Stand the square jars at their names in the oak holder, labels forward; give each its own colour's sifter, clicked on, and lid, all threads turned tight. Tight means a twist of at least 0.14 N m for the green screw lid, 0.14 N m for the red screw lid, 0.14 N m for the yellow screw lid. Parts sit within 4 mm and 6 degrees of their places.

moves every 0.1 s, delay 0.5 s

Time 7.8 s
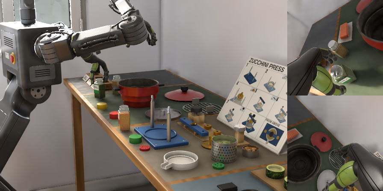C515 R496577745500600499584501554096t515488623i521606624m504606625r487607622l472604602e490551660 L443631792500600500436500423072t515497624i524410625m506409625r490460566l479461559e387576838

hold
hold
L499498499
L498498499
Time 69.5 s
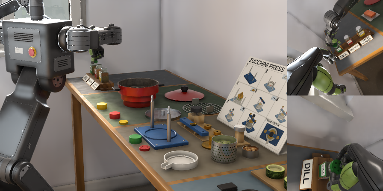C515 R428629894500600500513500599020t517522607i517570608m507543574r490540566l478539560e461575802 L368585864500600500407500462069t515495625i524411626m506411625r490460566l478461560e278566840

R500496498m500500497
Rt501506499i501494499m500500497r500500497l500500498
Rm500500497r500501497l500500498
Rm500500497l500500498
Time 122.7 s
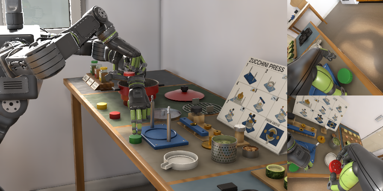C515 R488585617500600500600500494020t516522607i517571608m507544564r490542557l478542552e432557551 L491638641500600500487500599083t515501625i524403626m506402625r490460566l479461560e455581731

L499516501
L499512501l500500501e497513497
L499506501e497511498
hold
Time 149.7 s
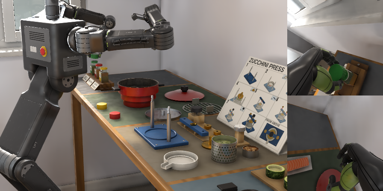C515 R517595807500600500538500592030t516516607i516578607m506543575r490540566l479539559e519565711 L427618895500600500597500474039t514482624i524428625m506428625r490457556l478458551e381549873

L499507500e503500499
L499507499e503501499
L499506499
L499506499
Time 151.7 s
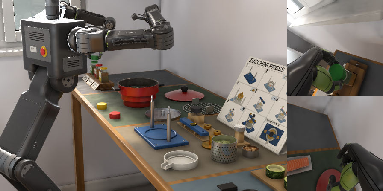C515 R517595807499600500538500592030t516516607i516578607m506543575r490540566l479539559e519565711 L427619895500600500597500474039t515482624i524428625m506428625r490457556l478458551e381549873

L499502499
L500506499
L500509500
L499509500
L499509500
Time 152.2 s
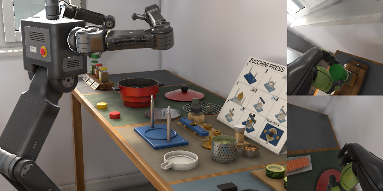C515 R517595807500600500538500592030t516516607i516578607m506543575r490540566l479539559e519565711 L427618895500600500597500474039t515482624i524428625m506428625r490457556l478458551e381548873

L499509499
L499507499
L499507499
hold
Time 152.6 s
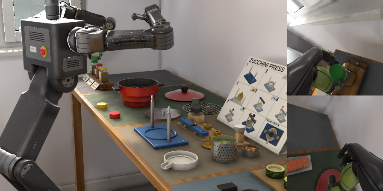C515 R517595807500600500538500592030t516516607i516578607m506543575r490540566l479539559e519565711 L428621895500600500597500474039t515482624i524428625m506428625r490457556l478458551e382550873

hold
L499503499499500500500
L499499499
L499493499
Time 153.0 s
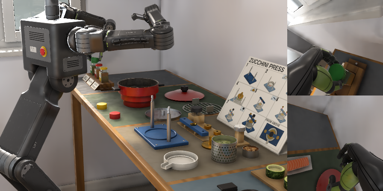C515 R517595807500600500538500592030t516516607i516578607m506543575r490540566l479539559e519565711 L427623895500600501597500474039t515482624i524428625m506428625r490457556l478458551e382551873

L498488499e499491498
L498486499
L499488498
hold
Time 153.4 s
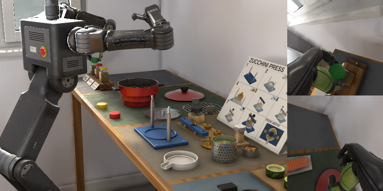C515 R517595807500600500538500592030t516516607i516578607m506543575r490540566l479539559e519565712 L427623895500600500597500474039t515482624i524428625m506428625r490457556l478458551e382551873

hold
L499499500
hold
hold
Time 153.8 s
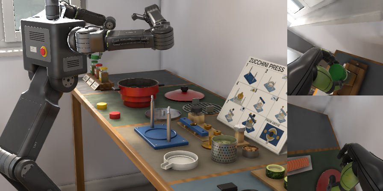C515 R517595807500600500538500592030t516516607i516578607m506543575r490540566l479539559e519565711 L427619895500600500597500474039t515482624i524428625m506428625r490457556l478458551e382548873

L498502499
L498506500
L499509500
L499510500
L499509500
L499508499
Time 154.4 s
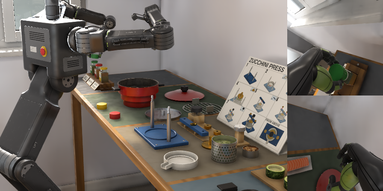C515 R517595807500600500538500592030t516516607i516578607m506543575r490540566l479539559e519565711 L428618895500600500597500474039t515482624i524428625m506428625r490457556l478458551e382548873

L499506499
L499507499
hold
hold
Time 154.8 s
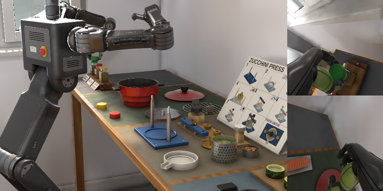C515 R517595807500600500538500592030t516516607i516578607m506543575r490540566l479539559e519565711 L427621895500600500597500474039t515482624i524428625m506428625r490457556l478458551e382550873

L499503499
L499499499500500499500
L498496499501502497500
L497492498503504494500
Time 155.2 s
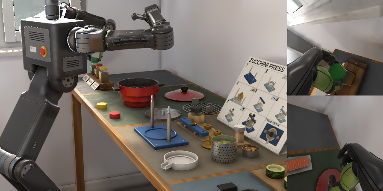C515 R517595807500600500538500592030t516516607i516578607m506543575r490540566l479539559e519565711 L427623895500600500597500474039t515482624i524428625m506428625r490457556l478458551e382551873

L495490498505505491500
L494491498506506490500
L495494498505505492500
L498496498503504495500
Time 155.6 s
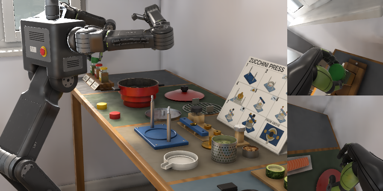C515 R517595807499600500538500592030t516516607i516578607m506543575r490540566l479539559e519565712 L427623895500600500597500474039t515482624i524428625m506428625r490457556l478458551e382551873

hold
hold
hold
hold
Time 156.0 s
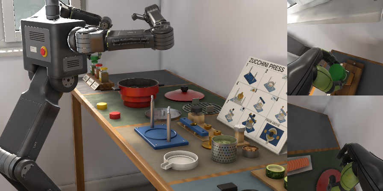C515 R517595807500600500538500592030t516516607i516578607m506543575r490540566l479539559e519565711 L426620895511599506594492467039t515482624i524428625m506428625r490457556l478458551e374548874

L498500499499500500500
L498500499498500501500
L499501499497500502500
L500502499497500502500
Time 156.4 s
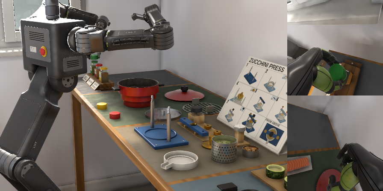C515 R517595807500600500538500592030t516516607i516578607m506543575r490540566l479539559e519565711 L426619895516598508592488464039t515482624i524428625m506428625r490457556l478458551e371547874

L499504499
L499505499499500501500
L498505499
L499505499
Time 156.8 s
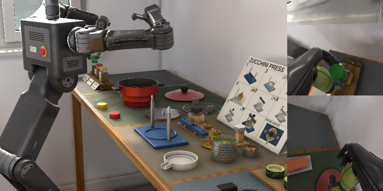C515 R517595807500600500538500592030t516516607i516578607m506543575r490540566l479539559e519565711 L426619894515599506592489464039t515482624i524428625m506428625r490457556l478458551e371548875

L499504500
L499503500
L499503500
hold
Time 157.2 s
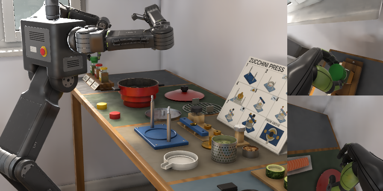C515 R517595807500600500538500592030t516516607i516578607m506543575r490540566l479539559e519565711 L426622894513599504593490464039t515482624i524428625m506428625r490457556l478458551e372549875

L499503500
Le503498499
hold
hold
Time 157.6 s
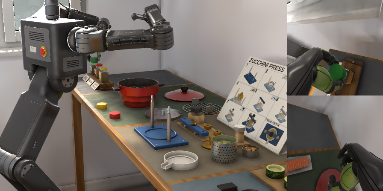C515 R517595807500600500538500592030t516516607i516578607m506543575r490540566l479539559e519565711 L426622894513599504593489464039t515482624i524428625m506428625r490457556l478458551e372549875

L498500499500500498500
L497498499502500495500
L497497499502500494500
L498497499502500495500
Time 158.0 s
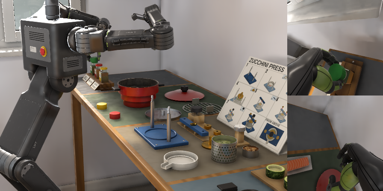C515 R517595807500600500538500592030t516516607i516578607m506543575r490540566l479539559e519565712 L426623894513599504593489464039t515482624i524428625m506428625r490457556l478458551e372549875

hold
hold
L501499500
hold
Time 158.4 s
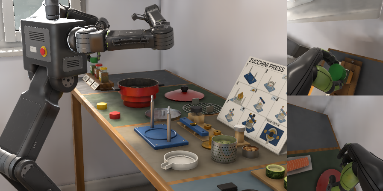C515 R517595807499600500538501592030t516516607i516578607m506543575r490540566l479539559e519565712 L426622894518598505592486464039t515482624i524428625m506428625r490457556l478458551e370548875

L500501500500500501500
L500502499499500502500
L500502499498500504500
L500502500498500505500
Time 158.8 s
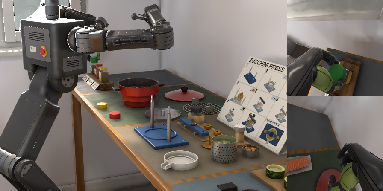C515 R517595807500600500538500592030t516516607i516578607m506543575r490540566l479539559e519565711 L426622894521598507592483464039t515482624i524428625m506428625r490457556l478458551e368548875

hold
hold
hold
L499499499500500500500
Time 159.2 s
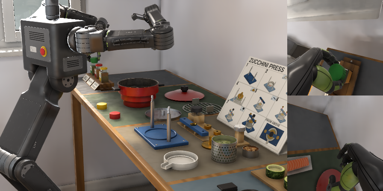C515 R517595807500600500538500592030t516516607i516578607m506543575r490540566l479539559e519565711 L426623894519598506592485464039t515482624i524428625m506428625r490457556l478458551e369549875

hold
L499500499499500501500
L499502499499500503500
L500504500499500504500
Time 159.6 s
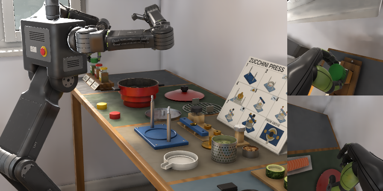C515 R517595807500600500538500592030t516516607i516578607m506543575r490540566l479539559e519565711 L426624894515599504592488464039t515482624i524428625m506428625r490457556l478458551e372549875

L500504500499500503500
L499503499499500502500
L499502499
Lt503483497i498509498
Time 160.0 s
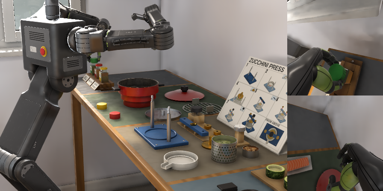C515 R517595807500600500538500592030t516516607i516578607m506543575r490540566l479539559e519565711 L426624894514599503593488464039t515482624i524428625m506428625r490457556l478458551e372549875

hold
hold
L498500500t500491499i499505499m500504499
Lt499500500i501500500m500499500
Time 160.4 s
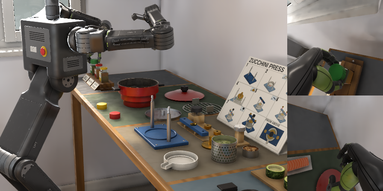C515 R517595807500600500538500592030t516516607i516578607m506543575r490540566l479539559e519565711 L426625894509600502593492464039t515482624i524428625m506428625r490457556l478458551e375550875

L499499500t499502500i500498500m500497500
L499499499500499500500t499503500i500495500m500495500
L500498499499497502500t500507500i500490500m500490500r500501502l500501501
L502496500499494505500t500507500m500492500r500502506l501503503
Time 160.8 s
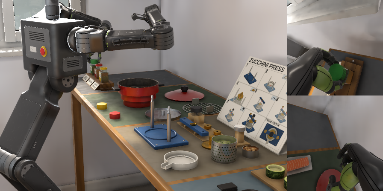C515 R517595807500600500538500592030t516516607i516578607m506543575r490540566l479539559e519565711 L426626894509600502593492464039t516482624i523428625m506428625r490457556l478458551e375550875

L503495501499493506500t500503500i500495500r500501505l500501504
L503495500499494505500r500501503l501501503
L501497499499496503500r500501505l500499504
Lt500499500r500501505l501501504
Ll501501504
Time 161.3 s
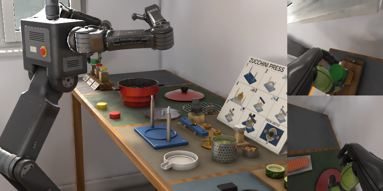C515 R517595807500600500538500592030t516516607i516578607m506543575r490540566l479539559e519565711 L426625894508600501594493466048t515486625i524423625m506423625r490458556l478458551e376551875

hold
Lt500494500i500506500m500506500
L499498500500501500500t500488500i500512500m500512500l500500501
Lt500488500i500512500m500512500
